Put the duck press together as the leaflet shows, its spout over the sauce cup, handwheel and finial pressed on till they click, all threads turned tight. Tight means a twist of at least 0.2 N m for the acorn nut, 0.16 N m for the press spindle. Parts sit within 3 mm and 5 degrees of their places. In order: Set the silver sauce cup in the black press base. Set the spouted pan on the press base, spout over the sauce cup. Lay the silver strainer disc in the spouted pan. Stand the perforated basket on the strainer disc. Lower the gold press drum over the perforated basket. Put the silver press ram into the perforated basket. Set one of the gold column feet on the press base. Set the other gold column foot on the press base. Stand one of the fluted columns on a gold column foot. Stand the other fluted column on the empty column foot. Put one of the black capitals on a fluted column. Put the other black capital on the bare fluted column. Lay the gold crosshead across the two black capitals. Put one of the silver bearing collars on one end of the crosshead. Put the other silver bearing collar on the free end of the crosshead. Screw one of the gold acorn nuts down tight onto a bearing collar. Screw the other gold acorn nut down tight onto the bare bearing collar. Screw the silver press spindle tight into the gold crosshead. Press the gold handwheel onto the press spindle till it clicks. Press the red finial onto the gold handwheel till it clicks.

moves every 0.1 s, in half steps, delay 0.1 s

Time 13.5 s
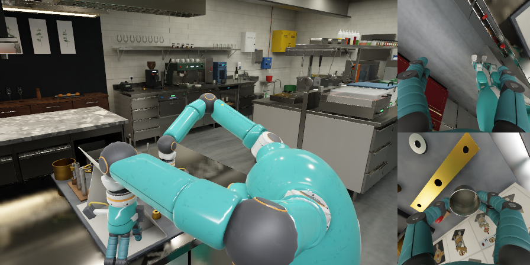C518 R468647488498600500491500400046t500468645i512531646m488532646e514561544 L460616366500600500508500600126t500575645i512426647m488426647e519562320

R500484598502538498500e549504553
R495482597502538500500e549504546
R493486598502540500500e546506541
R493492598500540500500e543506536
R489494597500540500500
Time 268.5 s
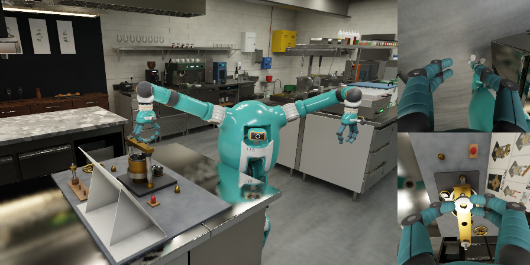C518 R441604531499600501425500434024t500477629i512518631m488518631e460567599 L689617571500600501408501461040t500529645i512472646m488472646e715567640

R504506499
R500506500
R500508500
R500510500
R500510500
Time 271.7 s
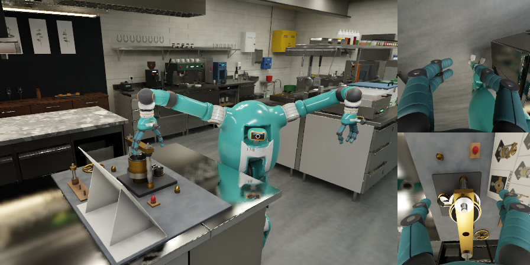C518 R441609531499600500425500434119t500432646i512568647m488568647e458569601 L689617571500600501408501461040t500529645i512472646m488472646e715567640

R532470495500490500500t500510499i500489499m500490499
R550484493500478500500i500489499m500490499
R545498492500460500500t500505500i500489500m500490500e502490500
R534508495502446500500t500505500i500488500m500489500e502494502
R528512496500440498500t500506500i500487500m500488500e498500502
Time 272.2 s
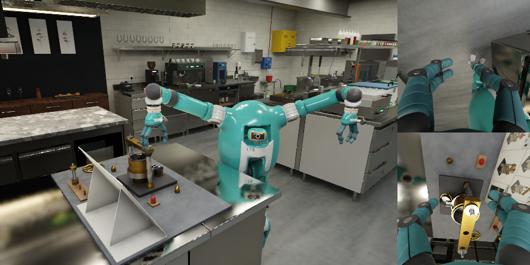C518 R451606529499600500446500416091t500444645i512551647m488552647e460566601 L689617571500600501408501461040t500529645i512472646m488472646e715567640

R524516497500440498500t500507500i500488500m500489500
R522516497500440500500t500508500i500488500m500488500
R524518497500440500500t500508500i500488500m500488500
R522520497500442500500t500509500i500488500m500488500
R520520500502442500500t500509500i500490500m500488500
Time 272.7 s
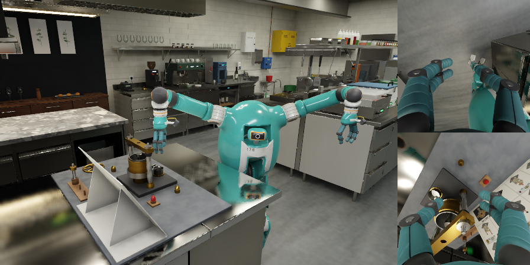C518 R457611528499600499500499400062t500455645i512533647m488535647e459568601 L689617571500600501408501461040t500529645i512472646m488472646e715567640

R520522500502440500500t500509500i500495500m500495500
R520524498500440498500t500512500i500496500m500495500
R518524498500440498500t500512500i500498500e497500503
R518524500500440500500t500505499i500494499m500494499
R518526498500440500500t500501500i500499500m500499500
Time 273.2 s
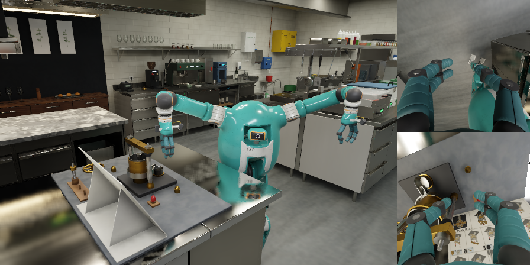C518 R463617528500600499554500416039t500470645i512526646m488527647e458569602 L689617571500600501408501461040t500529645i512472646m488472646e715567640

R516528498500442500500t500504499i500497499m500496499
R516530500500442500500t500515497i500492498m500491498
R516530500500440500500t500503500i500502500m500501500
R516530498502440500500
R514532499500440498500t500494502
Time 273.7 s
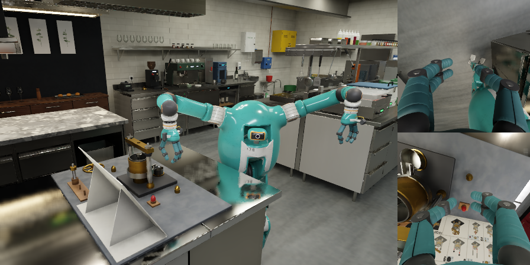C518 R467625528500600500590500457031t500475644i512524646m488524646e457571601 L689617571500600501408501461040t500529645i512472646m488472646e715567640

R514534499500440498500i500503501
R513534501500442500500e500502498
R515536501500442500500e500500500
R514536499500440500500
R510540500500440500500
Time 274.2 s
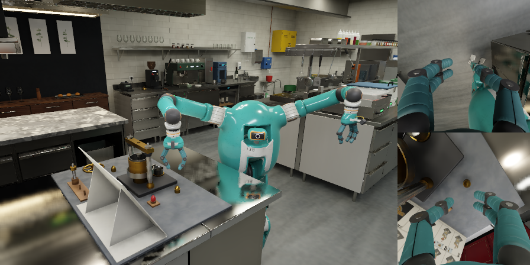C518 R471635528500600500599500512037t500472646i512527647m488526646e457573600 L689617571500600502408501461040t500529645i512472646m488472646e715567640

R508538500500442500500
R509540502500444500500
R508540500500446500500
R504536501500452500500
R502532500498464500500
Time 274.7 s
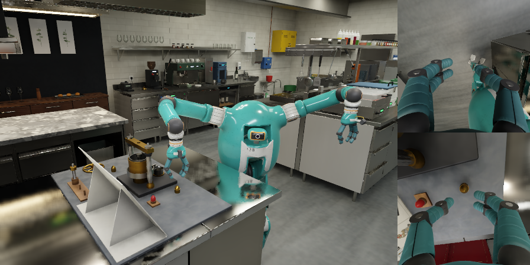C518 R473645528500600500581500559037t500472646i512527647m488526646e456576599 L689617571500600501408501461040t500529645i512472646m488472646e715567640

R502530500498482498500
R500526502500494498500
R500516500
hold
R500500500
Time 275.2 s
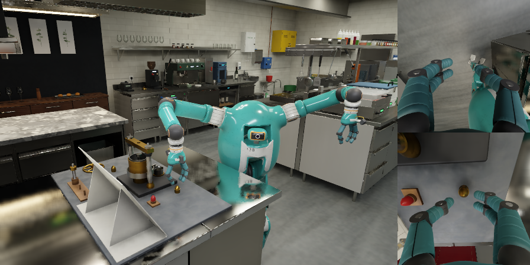C518 R473650528501600499575500566037t500472646i512527647m488526646e456577599 L689617571500600501408501461040t500529645i512472646m488472646e715567640

hold
R500502500
R500510500
R498518502
R498526502e503498495
R498532502
R502530500498500500500
